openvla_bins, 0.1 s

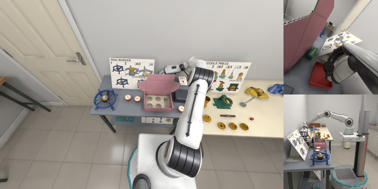R 221 -140 1008, -29 54 79, -95 -26 -17, 49, tips 21 32 176, 34 102 178, 9 103 178, -14 61 80, -31 60 72. Base. Camera 829, 0 -58 -81

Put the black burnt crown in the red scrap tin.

128 130 131 128 128 128 65 128 128 128 128 128 128 128 128 128 128 128 128 128 128 128 128 128 128
